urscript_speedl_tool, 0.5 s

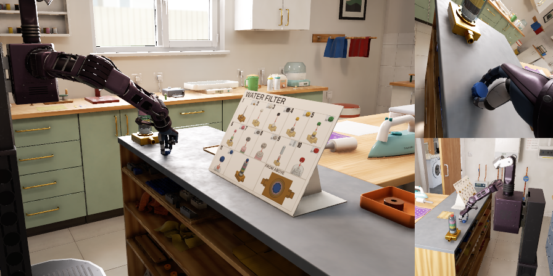R -164 401 1429, -1 100 0, 27 0 96, 31, tips 13 19 104, 20 62 105, 5 62 105, -8 33 54, -18 33 49. Base. Camera 419, 0 24 97, 100 1 0

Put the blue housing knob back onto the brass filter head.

speedl(in_tool([0.004, 0.004, -0.108, 0.00, 0.00, 0.00]), a=5)
rq_move(207)
set_thumb([0.000, 0.004, 0.000])
set_index([0.001, -0.004, -0.001])
set_middle([0.000, -0.002, -0.001])
set_ring([0.000, 0.000, -0.005])
set_little([0.001, 0.001, -0.004])
set_base([0.000, 0.000, 0.000])
